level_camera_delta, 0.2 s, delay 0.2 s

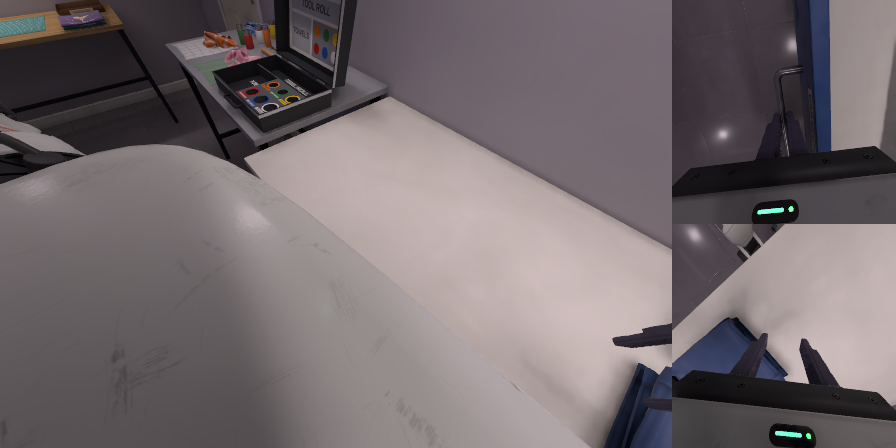R 422 365 11, 0 100 0, 13 0 99, 60. L -333 635 288, 0 100 1, 79 0 61, 12. Base. Head 45 55. Camera 1356, 0 82 57, 100 0 0

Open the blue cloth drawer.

R500500500 L493500497500500501496 B500500500
